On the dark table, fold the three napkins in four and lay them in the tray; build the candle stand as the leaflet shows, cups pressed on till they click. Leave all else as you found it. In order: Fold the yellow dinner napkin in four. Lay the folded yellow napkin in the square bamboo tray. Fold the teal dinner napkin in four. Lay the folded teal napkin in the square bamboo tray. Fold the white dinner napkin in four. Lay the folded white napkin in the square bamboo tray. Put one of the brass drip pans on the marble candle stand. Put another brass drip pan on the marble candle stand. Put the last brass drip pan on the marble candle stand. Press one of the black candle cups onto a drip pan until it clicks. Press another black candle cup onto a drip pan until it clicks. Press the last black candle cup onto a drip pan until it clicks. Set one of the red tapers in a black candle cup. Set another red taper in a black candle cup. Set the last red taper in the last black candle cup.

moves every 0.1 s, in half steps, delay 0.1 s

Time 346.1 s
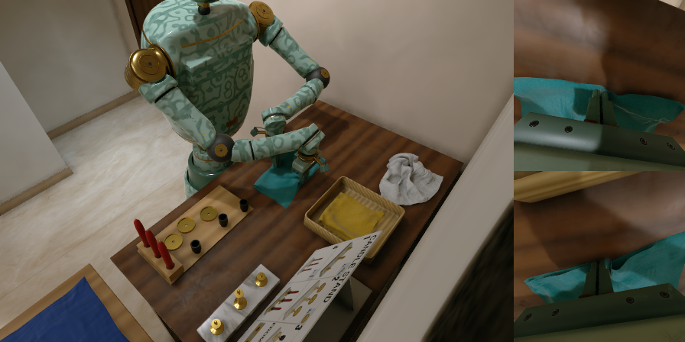C546 R539724452499600503435501424002e468670439 L514725472506600495565500576002e556665531

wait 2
R500498500496502498500 L499496501500504500500e498504504
R499486499493504498500 L500484500
R499468499 L500468500500504500500
R500456500499502499500 L500456500
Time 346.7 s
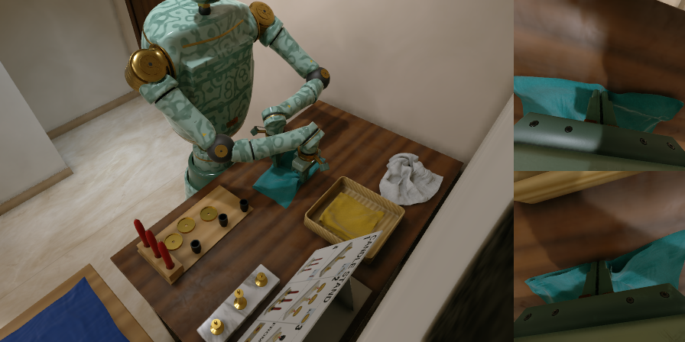C546 R539723452499600500434500425002e468671439 L514723472506600494566500575002e556665531

R501452499 L500452500
R501452499 L500452500
R501452499 L500452500
R501456499e509490498 L499454499
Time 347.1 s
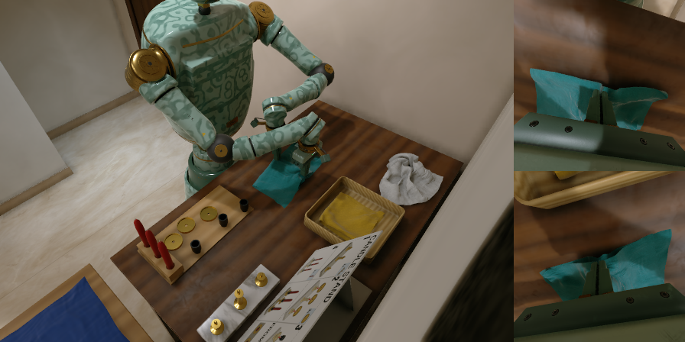C546 R540713452500600500433500426002e469669437 L514713472506600494567500574002e560659529

R500466500 L499466499
R500478500 L500478500
R500490500 L499490501
hold
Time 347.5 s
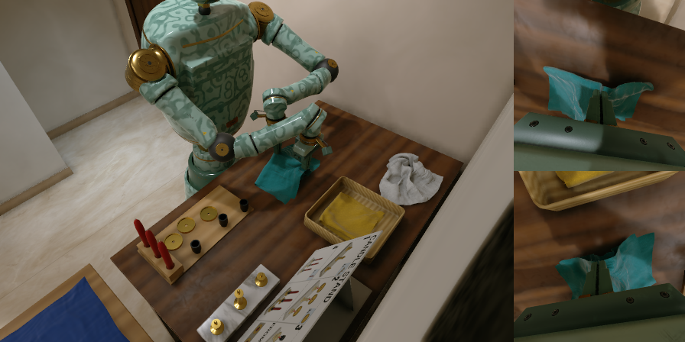C546 R540706451500600500433500426002e470667436 L514706472506600494567500574002e562654526

hold
hold
L500500500500500500518
hold
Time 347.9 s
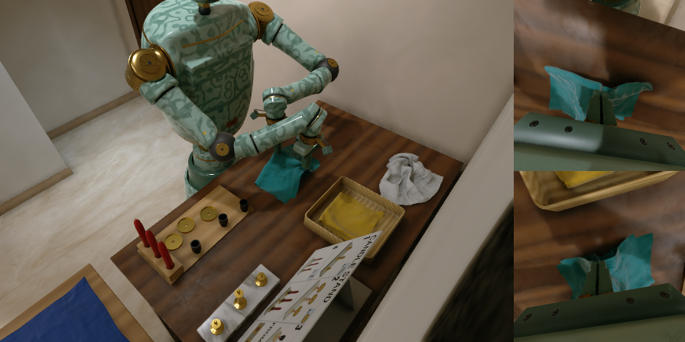C546 R540706451500600500433500426002e471667436 L514706472506600495567500574007e562654526

hold
hold
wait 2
R500482500499506499500 L501492504499500501504
R501464499497516497500 L504480507499504501513
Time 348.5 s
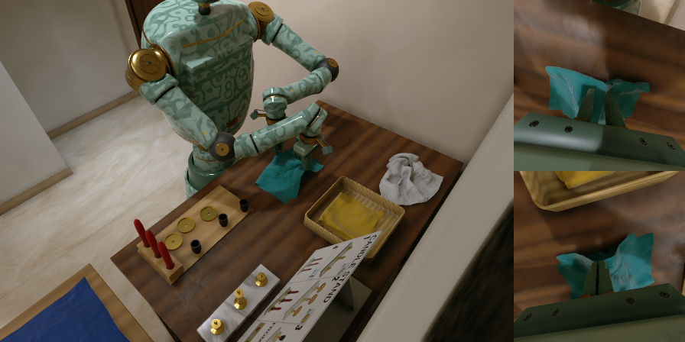C546 R540706451500600500433500426002e471667436 L514706472506600495567500574020e562654526

R502442496497532494500e507470469 L511466512496508501500
R502428493499544493500e509456454 L518456514493510501505
R502422490499550490500e508454455 L521456514490510498500
R499428487501554489500 L522462512489512494500
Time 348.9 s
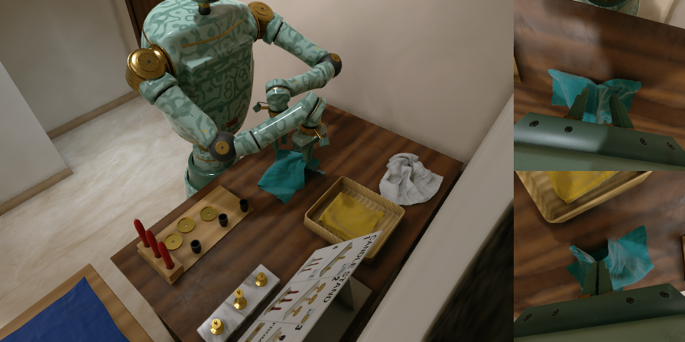C546 R540694451504600498419502442002e472661430 L517699474505599491570503571038e566650530

R495434483501556489500 L525466510489512491500
R494440478502554490500 L529468508489512488504
R494444478502554490500 L535470506489512488500e511494533
R494444478502554490500 L538474503486512488503e508498539
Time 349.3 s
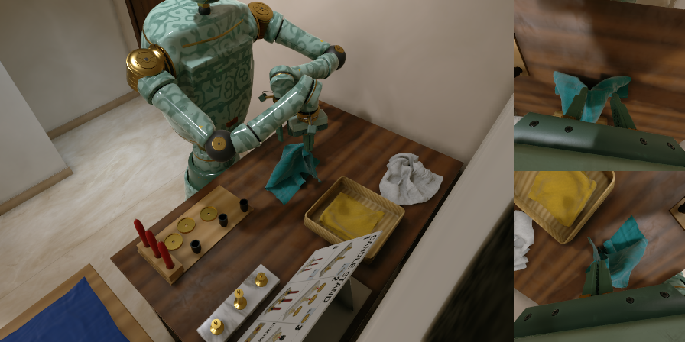C546 R539680447512599495403511479002e472651420 L522691476509598482577505564042e569646536

R494444478502554490500 L538476500486512488500e507496537
R495446480503554489500 L537476496489512488500e507496534
R494446481506554489500 L537476493489510488500
R495446483510552491500 L534478493486512488504
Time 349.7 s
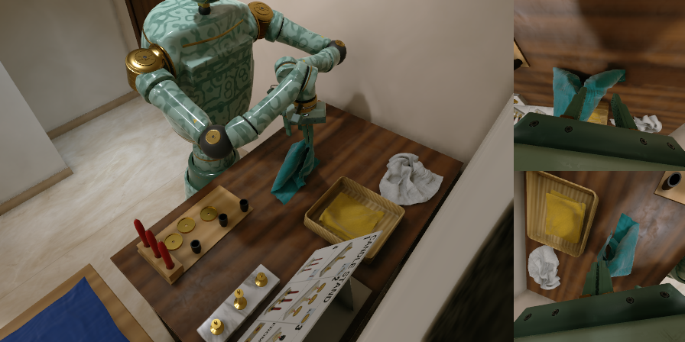C546 R538668442518598491404519519002e470641413 L531686476515595471583504556045e571645544

R495446486513552491500e493458477 L530478491486512488500
R495444486512552489500e490460480 L526478490486512488500
R496444484512552489500 L522476485486510488500
R495448486513550491500 L516476485486510491500
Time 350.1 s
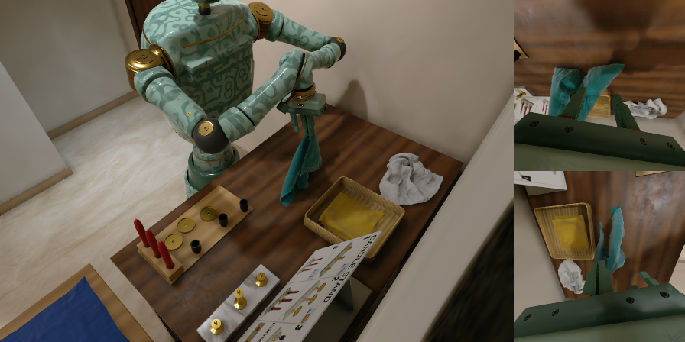C546 R537656439522597491421524556002e468631407 L538681474520590460588501548049e572645551

R495470491509532495500 L509486492
R499490496 L503496497496502498503
hold
hold
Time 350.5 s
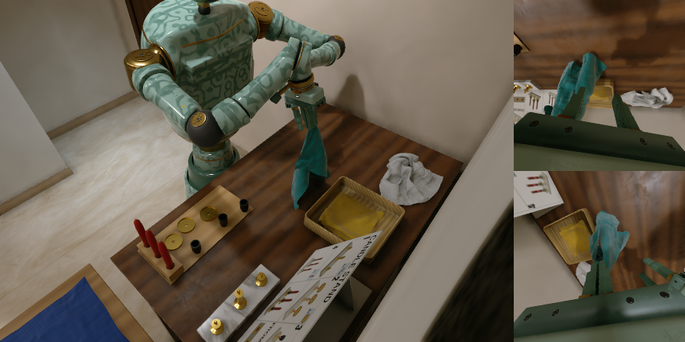C546 R537649436525596491438523575002e467624405 L540678472522586453590501544052e572645554

L499498501
hold
hold
hold
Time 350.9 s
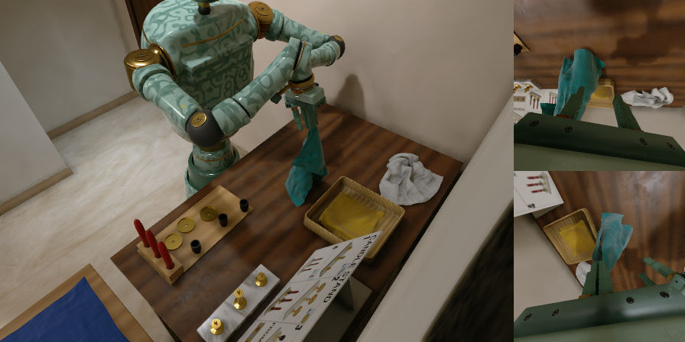C546 R537649436525596491438523575002e467624405 L540678472522586453590501544052e572645554

hold
hold
R497478494506522495500 L505490490493504498500
R496456487510544491500 L511480482486508494503
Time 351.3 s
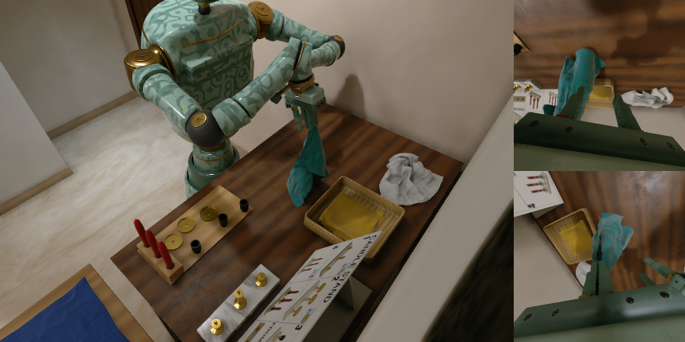C546 R537649436525596491438523575002e467624405 L540678472522586453590501544052e572645554

R495450486512552489500e485456487 L514476479482508492500
R495454486512554489500e488460490 L512476478480508493500
R496456487512554489500e486460491 L512478478483510494500
R496458487513552491500e485460492 L510478478482510492500
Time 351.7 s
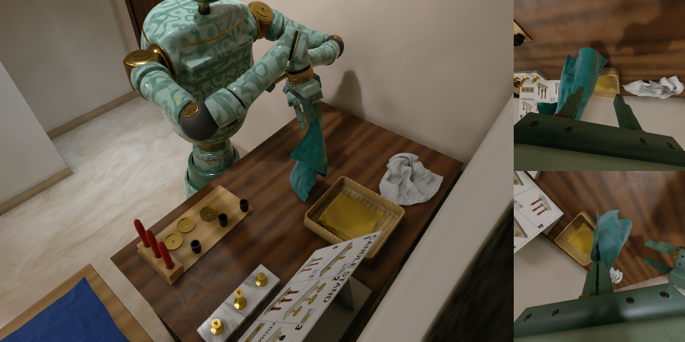C546 R536640433529595489471520594002e464615402 L542673468523578442592502538055e571646557

R496460487515552489500 L508478476480510493500
R498466489516552491500 L505478479480510493503
R499468490517552492500 L504478478482508492500
R498470491517550492500 L502478479483508494500
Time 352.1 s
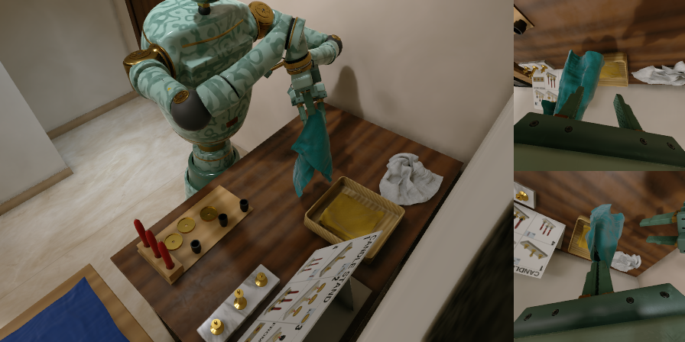C546 R535632430532594487511510599002e461607401 L544669462521568430595502531058e570648560

R496472493519550491500 L498478480483510494500
R498472491519550491500e487476498 L494478481480510493500
R498474491519550491500e493478501 L488478481480506493500
R499476493520550492500 L483478478480504493500
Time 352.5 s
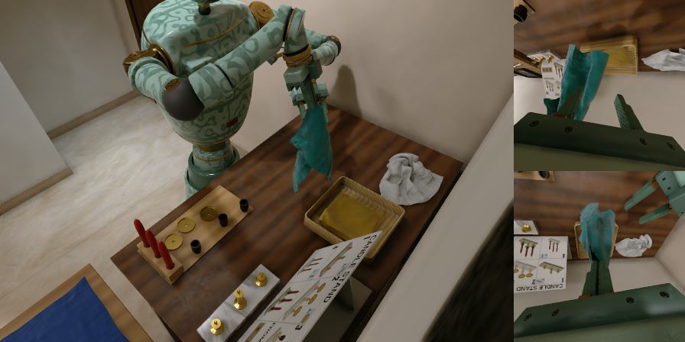C546 R535626428534593488548495588002e458600401 L544664458519558421597501524058e570649562

R497480494517550492500 L474478472482502495500
R497484494516546494500 L469480469482500495500
R499486496513534494500 L473484473486500497500
R500492497507522496500 L481490482490500498500
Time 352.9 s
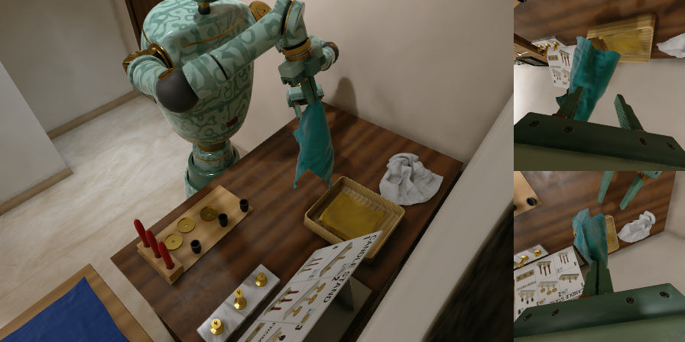C546 R535621427535593488575480563002e456594401 L539659452520545413597500523058e567654558

R499496499504510499500
R499498501
R499498501500500500500 L499500501
hold
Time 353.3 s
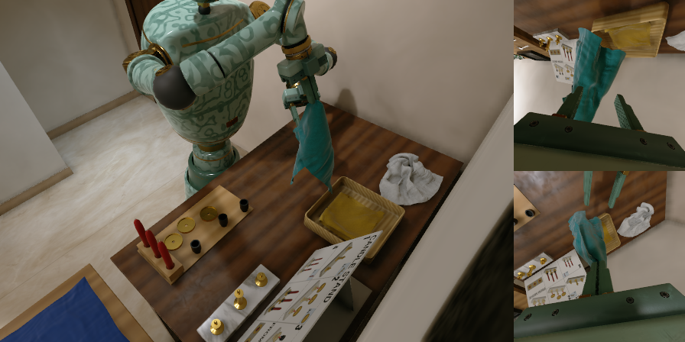C546 R535620426535593488581476554002e455593401 L537658450521541411597500523058e566657555

hold
hold
hold
L500498500
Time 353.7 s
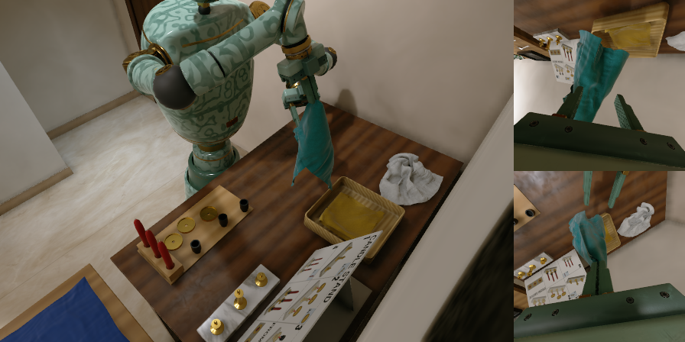C546 R535620426535593488581477554002e455593401 L537658450521541411597500523058e566657555

hold
hold
hold
hold
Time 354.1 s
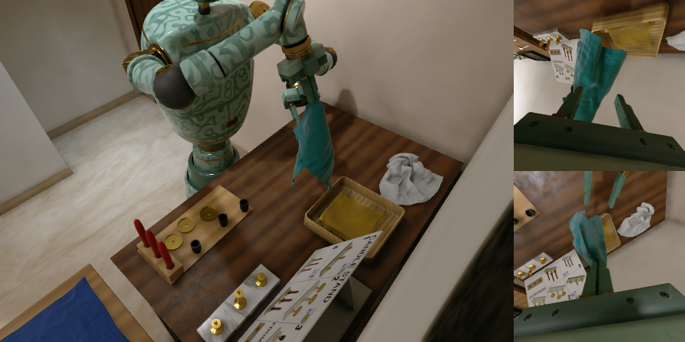C546 R535620426535593488581477554002e455593401 L537658450521541411597500523058e566657555

hold
R499500501504504502500 L499500501500502500500
R496502501510506505500 L500500503
R493502504517510509500 L501500504500504500500
R490502504522516512500 L501498507500506500500
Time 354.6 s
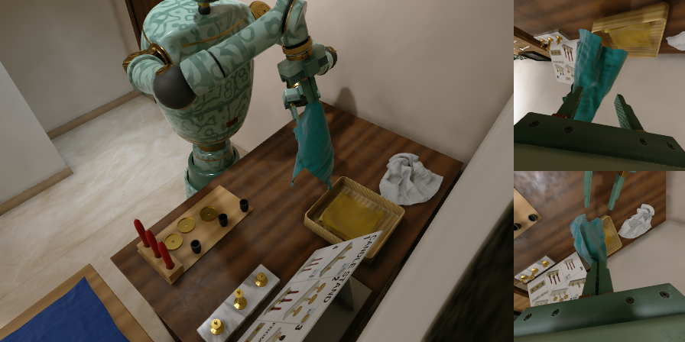C546 R534621427532594491583476550002e455592401 L537658450520541411598500522058e566657555

R488504505526518514500 L501498510500506500500
R487504504529520514500 L501498510500508500500
R487504504529520514500 L501498507501508501500
R487502504528520515500 L502498509503506500500
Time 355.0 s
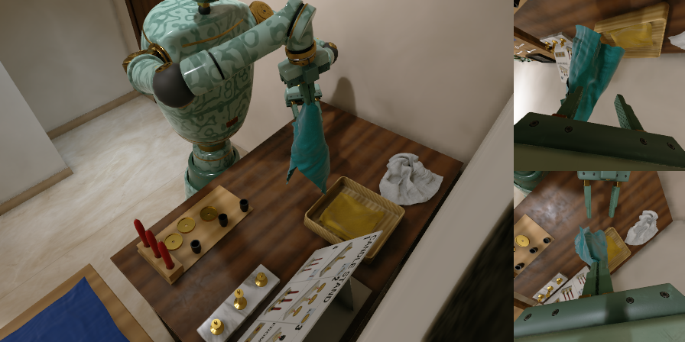C546 R532622427522597507592477533002e455592401 L537658452515541410599500516058e567654560

R487504506528520515500 L502498509501506499500
R488502508528518515500e503512497 L501500510500508500500
R488502505528518515500 L501500510501508501500
R490502504529520514500 L502498509501506501500
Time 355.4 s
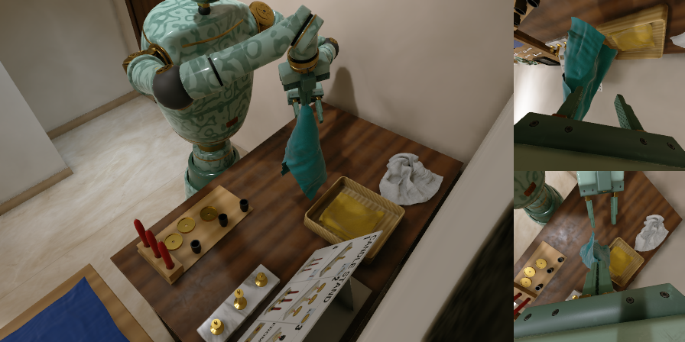C546 R529623429513596525597483515002e455593401 L538658454510542410599500511058e568652563

R490500504529520514500 L501498507500506500500
R488500505528518515500e503536492 L500498508500508500500
R490500507528518515500e515576489 L502500509501508499500
R494504500525518512500e524596494 L502500509501506499500
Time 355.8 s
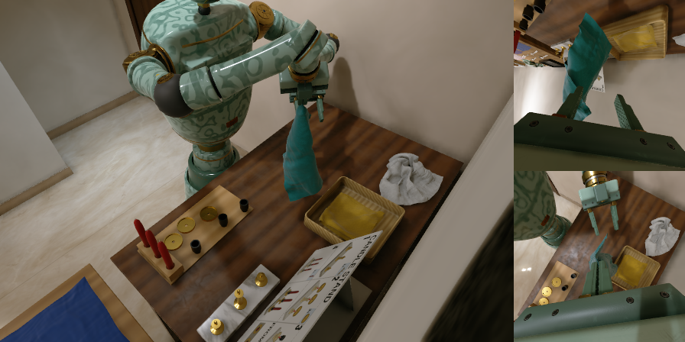C546 R527623430508590543600492497002e455597399 L538658455505543410600500506058e569649567

R497504494515512508500 L501500504500504500500
Re507524502 L501498504500504500500
R497496503500502500500
R499500501
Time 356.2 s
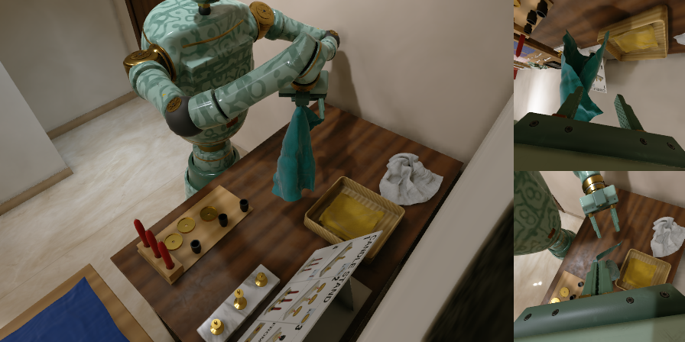C546 R527623429508585551599497490002e458610399 L539658456502543410600500502058e569647570

hold
hold
hold
hold
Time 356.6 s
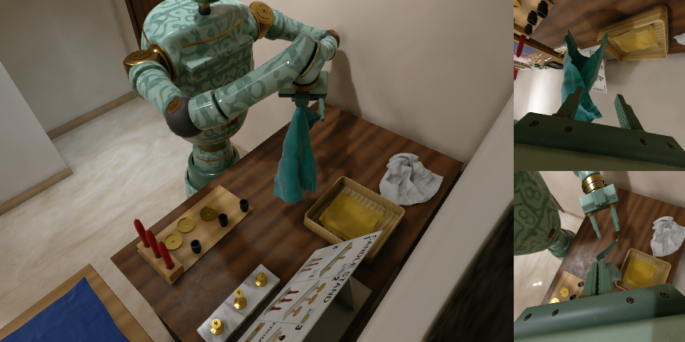C546 R527624429508586551599497489002e458610399 L539658456502543410600500502058e569646570

hold
hold
hold
hold
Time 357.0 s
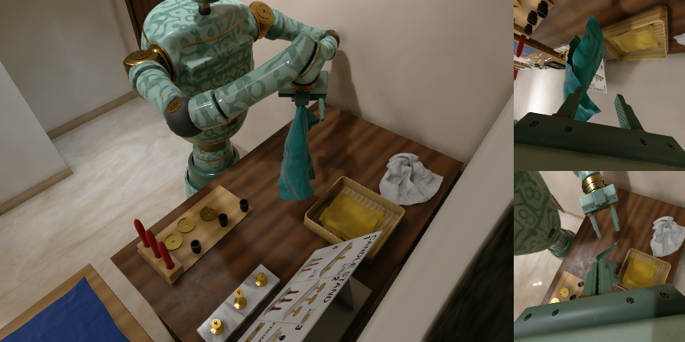C546 R527624429508586551599497489002e458610399 L539658456502543410600500503058e569646570

hold
hold
hold
hold
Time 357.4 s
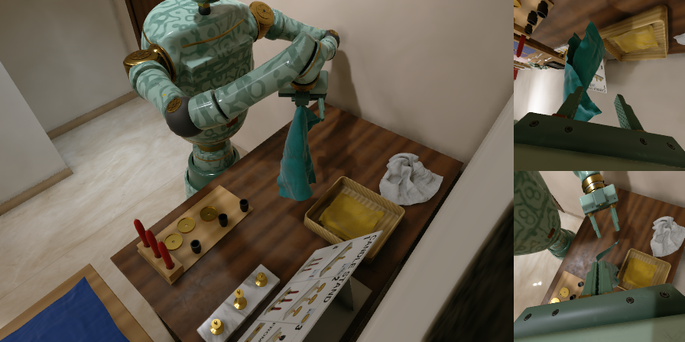C546 R527624429508586551599497489002e458610399 L539658456502543410600500503058e569646570

hold
hold
hold
hold
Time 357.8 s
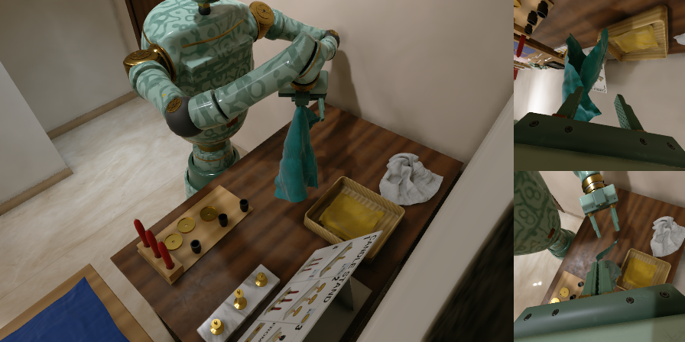C546 R527624429508586551599497489002e458610399 L539658456502543410600500503058e569646570

hold
hold
hold
hold
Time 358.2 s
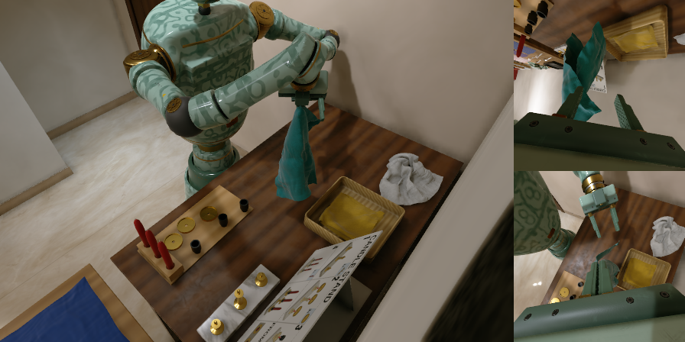C546 R527624429508586551599497489002e458610399 L539658456502543410600500503058e569646570

hold
hold
hold
hold
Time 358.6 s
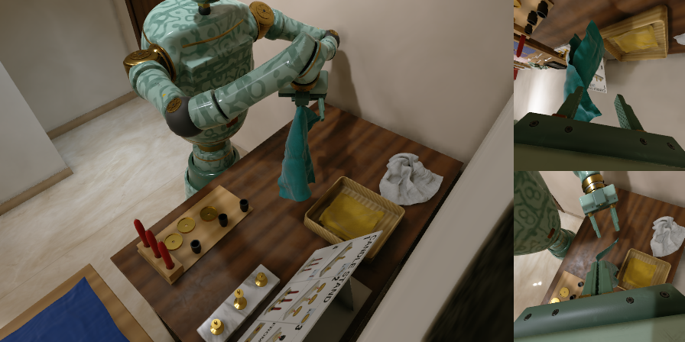C546 R527624429508586551599497489002e458610399 L539658456502543410600500503058e569646570

hold
hold
hold
hold
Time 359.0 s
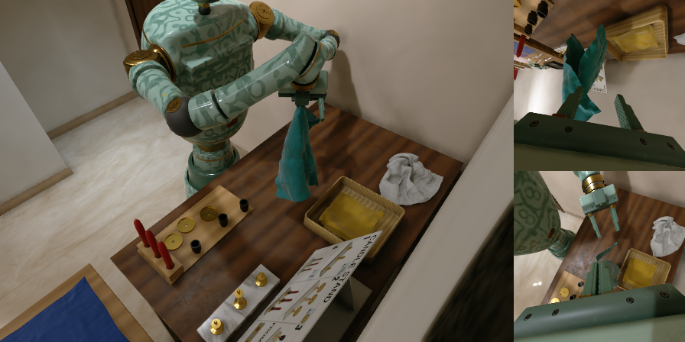C546 R527624429508586551599497489002e458610399 L539658456502543410600500503058e569646570

hold
hold
hold
hold
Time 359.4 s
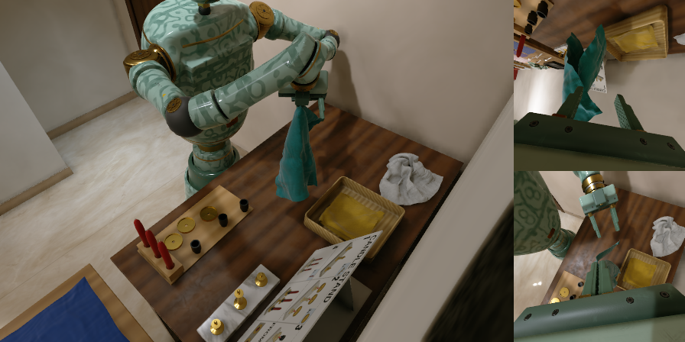C546 R527624429508586551599497489002e458610399 L539658456502543410600500503058e569646570

hold
hold
hold
hold
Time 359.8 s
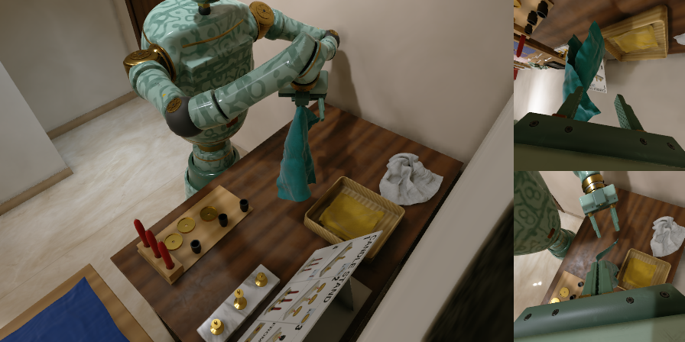C546 R527624429508586551599497489002e458610399 L539658456502543410600500503058e569646570

hold
hold
hold
hold
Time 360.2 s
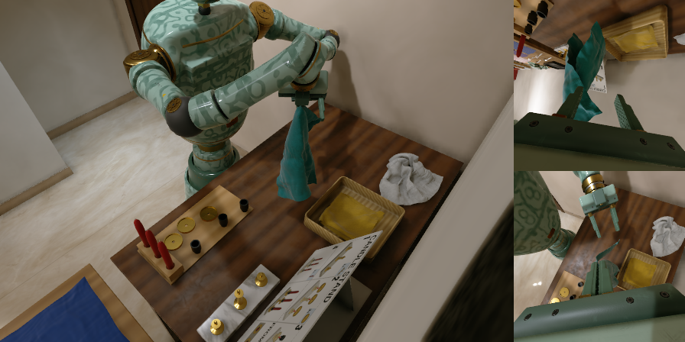C546 R527624429508586551599497489002e458610399 L539658456502543410600500503058e569646570

hold
hold
hold
hold
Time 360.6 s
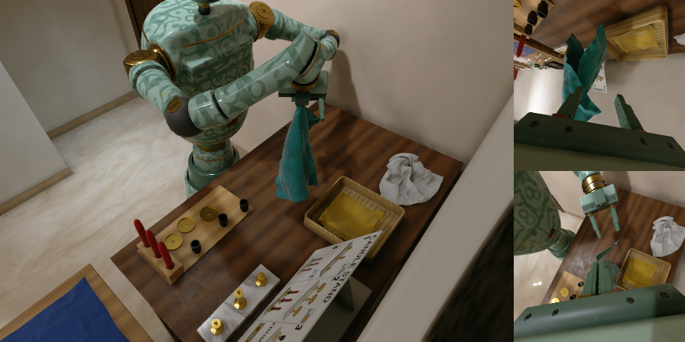C546 R527624429508586551599497489002e458610399 L539658456502543410600500503058e569646570

hold
hold
hold
hold
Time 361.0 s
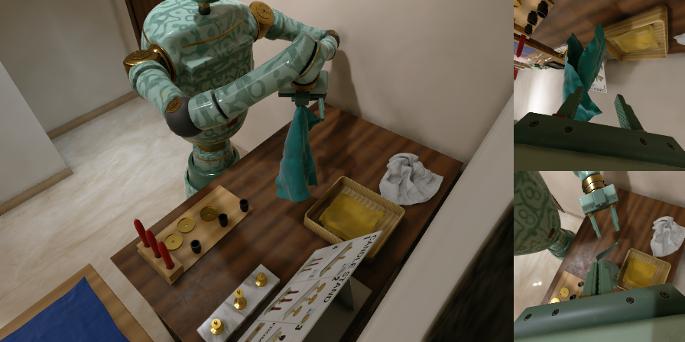C546 R527624429508586551599497489002e458610399 L539658456502543410600500503058e569646570

hold
hold
hold
hold
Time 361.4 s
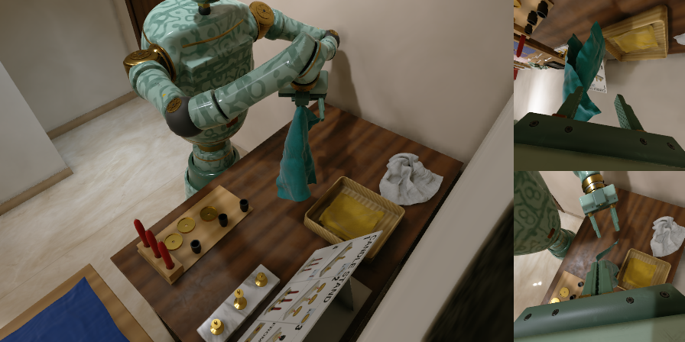C546 R527624429508586551599497489002e458610399 L539658456502543410600500503058e569646570

hold
hold
hold
hold
hold
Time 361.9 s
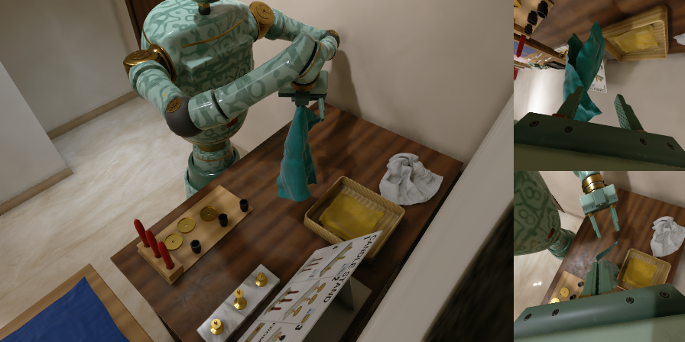C546 R527624429508586551599497489002e458610399 L539658456502543410600500503058e569646570

hold
hold
hold
hold
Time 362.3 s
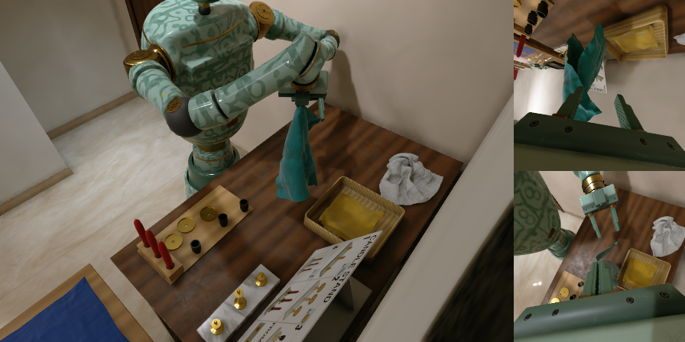C546 R527624429508586551599497489002e458610399 L539658456502543410600500503058e569646570

hold
hold
L499500501e496510498
Le485536498
L497500500e472558496
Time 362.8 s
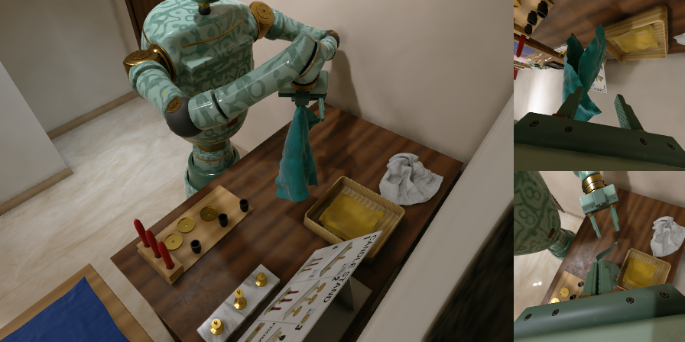C546 R527624429508586551599497489002e458610399 L539658456502543410600500503058e569647570

L497500500501500501500e465566494
Le459568491
L499500501e455570487
Le448572482
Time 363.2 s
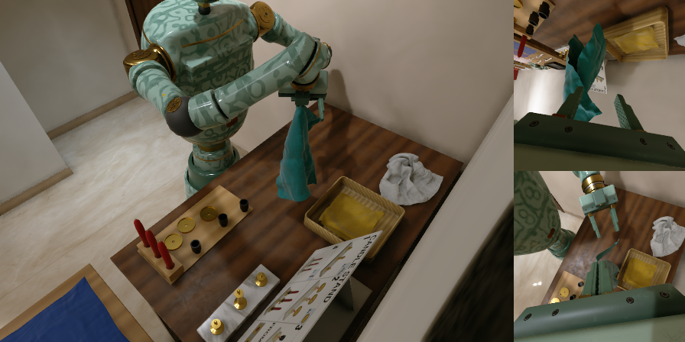C546 R527624429508586551599497489002e458610399 L539658456502544410600501502058e562660569

Le442572478
R499498501 L497500500e443562476
Le464536484
L500500500
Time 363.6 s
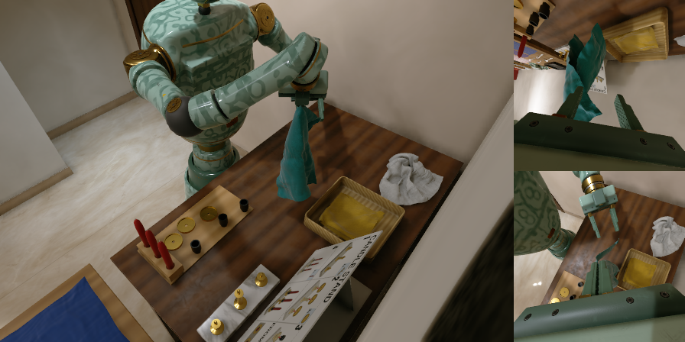C546 R527623429508586551599497489002e458610399 L539658456502544410600501503058e550675564

hold
hold
hold
hold
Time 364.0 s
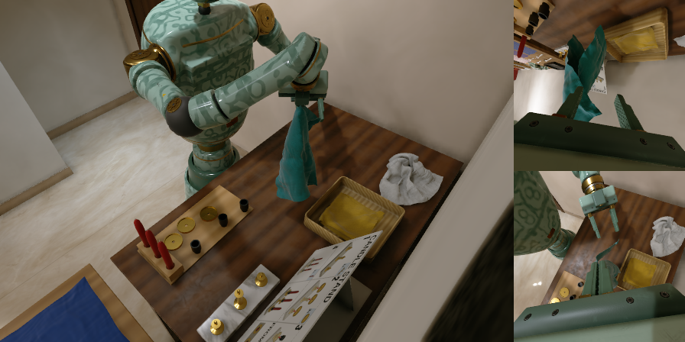C546 R527624429508586551599497489002e458610399 L539658456503544410600500503058e549676564

hold
hold
L501490499499504501500
L507480496497510500500
L513468491494516500500
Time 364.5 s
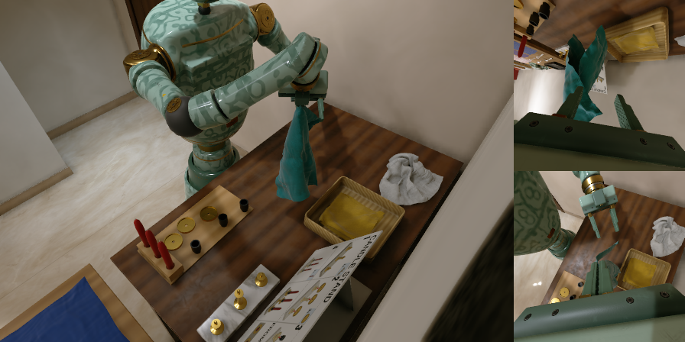C546 R527624429508586551599497489002e458610399 L539658456501543410600501502058e550676564

L518458487491522502496
L518458484491526502500
L516462485490526501497
L512472486489526502500
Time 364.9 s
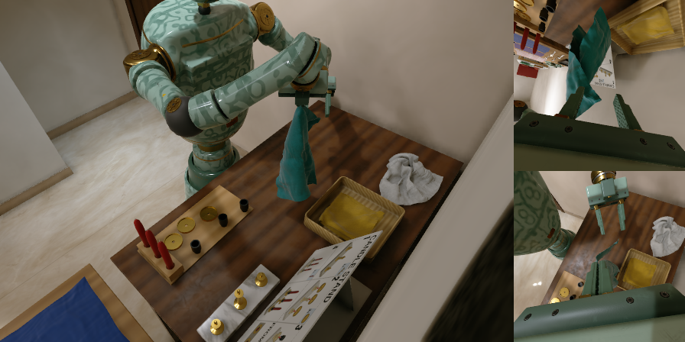C546 R527624429508586551599497489002e458610399 L542650453487539409599501486054e556669563

L509482486489526502494
L504494480493518501500
L494504473496508501495e493514469
L486510467
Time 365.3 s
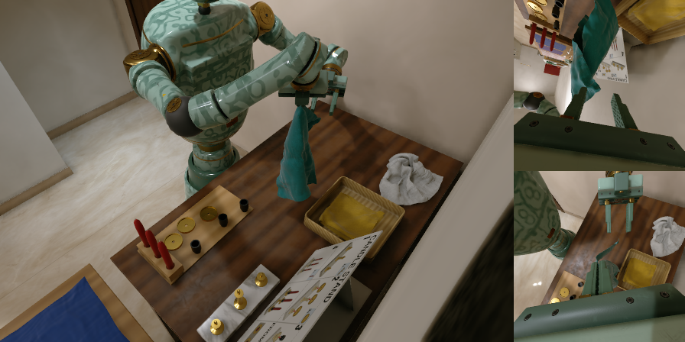C546 R527624429508586551599497489002e458610399 L545646450471532410595501469045e559666561

L480512467500500500500
L486510475
L489506485
hold
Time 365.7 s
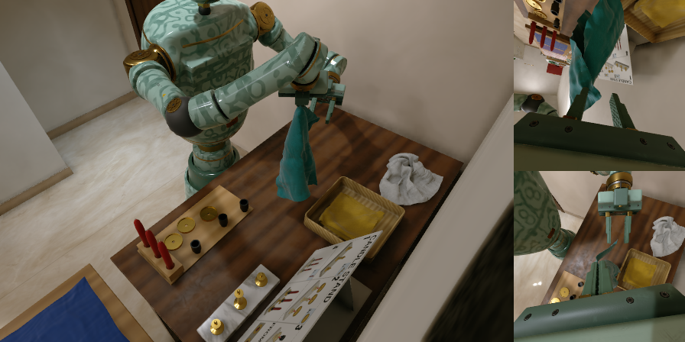C546 R527624429508586551599497489002e458610399 L542648443470531410595501468040e557669554

L499500499500500500497
hold
hold
L499498501
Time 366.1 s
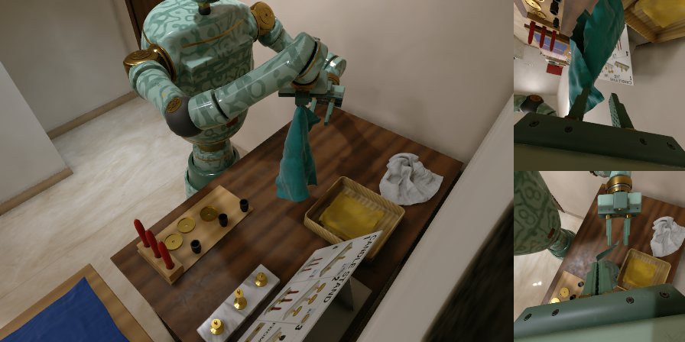C546 R527624429508586551599497489002e458610399 L541649442470531410595501468037e557670553

hold
hold
hold
hold
